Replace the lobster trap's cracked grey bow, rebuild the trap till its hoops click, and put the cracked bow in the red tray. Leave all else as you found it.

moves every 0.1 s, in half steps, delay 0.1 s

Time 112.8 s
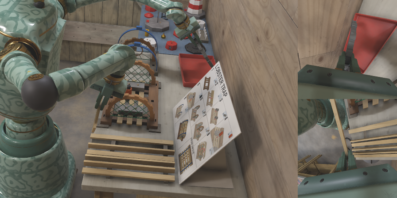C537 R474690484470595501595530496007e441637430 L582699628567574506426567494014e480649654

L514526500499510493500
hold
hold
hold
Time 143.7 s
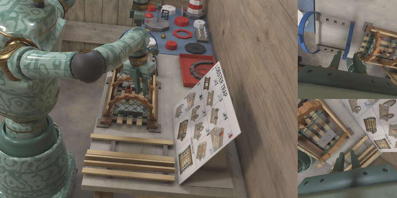C537 R511695513517598489581480445020e468632457 L506688620500600500495500400036e459636675

R473500429504536507500
R474500430506536506500
R474500430504536504500
R474500430504536504500
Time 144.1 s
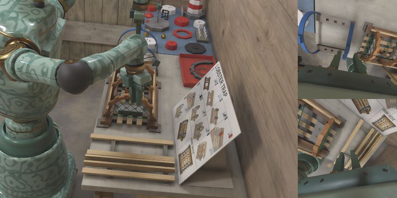C537 R506695498511599489565485425020e461634446 L506688620500600500495500400036e459636675

R476502432504536504500
R477502433506536506500
R477508436507536504500
R476514440506536503500
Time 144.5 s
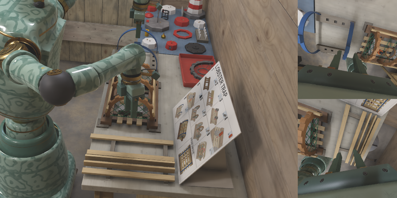C537 R501696484505600492543491410036e451637436 L506687620500600500495500400036e459636675

R476522443506536503500
R480528447506536503500
R481536452506536503500
R482542456506536500500
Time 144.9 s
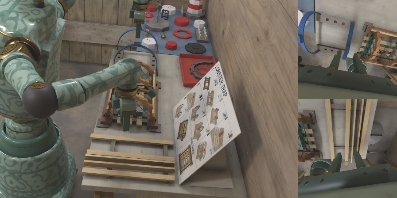C537 R497701472501600496518496402036e442642429 L506687620500600500495500400036e459636675

R485542464506532500500
R488536473506526500500
R492524483503516500500
hold
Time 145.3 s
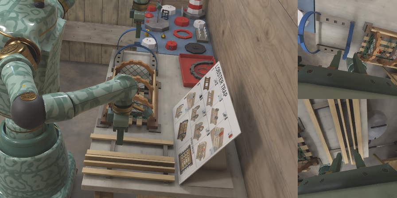C537 R494709466500600500497500400036e435648424 L506687620500600500495500400036e459636675

hold
hold
hold
R499526501500500500482
R499554501
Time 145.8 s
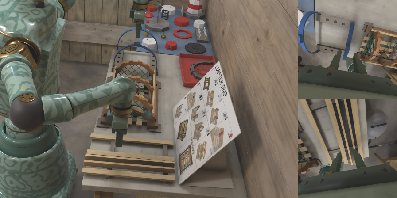C537 R494710465500600500496500400036e434649424 L506687620500600500495500400036e459636675

R499576501e510520502
R500580500e511518503
R499570499
R497554500
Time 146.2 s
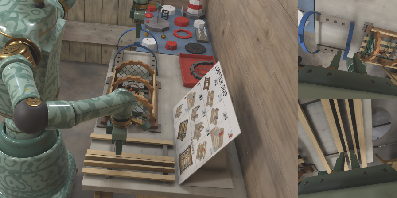C537 R494724465500600500496500400018e436653424 L506688620500600500495500400036e459636675

R497536500
R500522500
R500510500
hold
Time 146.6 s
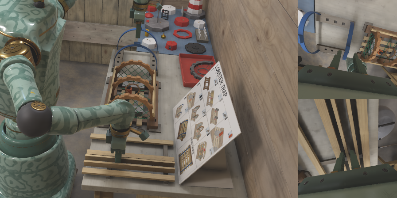C537 R494733465500600500496500400018e438656425 L506687620500600500495500400036e459636675

hold
R500498500500500500482
hold
hold
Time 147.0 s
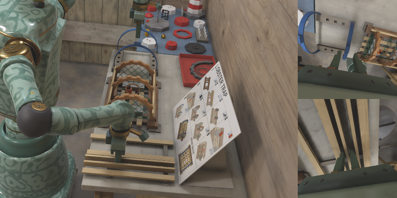C537 R494733465500600500496500400007e438656425 L506687620500600500495500400036e459636675

hold
R499496501
R499476501
R500450500
R499424499
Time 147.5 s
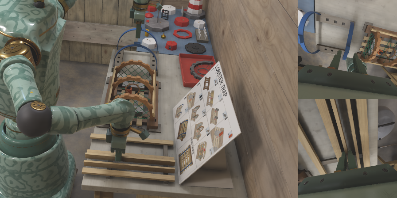C537 R494730465500600500496500400007e437655425 L506688620500600500495500400036e459636675

R499406501
R500396500
R500392500
R500392500e496460501
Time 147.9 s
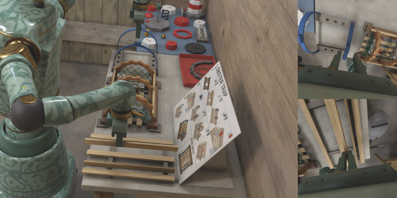C537 R494711465501600500496500400007e434650424 L506687620500600500495500400036e459636675

R499396501e498458507
R500416500
R500442500
R500470500
